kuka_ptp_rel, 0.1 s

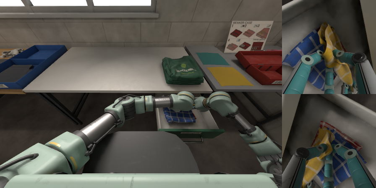R joints 15 53 -17 117 72 -98 -119, 486 -378 774, 49 0 -87, -87 0 -49, 2, tips 0 -13 147, 7 3 147, -7 3 148. L joints 61 -19 -85 72 64 -106 -59, 487 -233 774, 48 -10 -87, 87 2 48, 6, tips 0 15 145, 5 -3 146, -10 -5 146. Torso joints 309. Base. Head 0 49. Camera 103 -4 1341, 66 0 -75, 0 -100 0

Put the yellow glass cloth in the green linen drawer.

R: PTP_REL {A1 -0.27, A2 0.09, A3 0.03, A4 0.08, A5 0.16, A6 -0.07, A7 0.11}
R: GRIP(34.6)
L: PTP_REL {A1 -0.19, A2 0.01, A3 -0.02, A4 0.09, A5 0.22, A6 -0.17, A7 0.21}
L: GRIP(22.4)
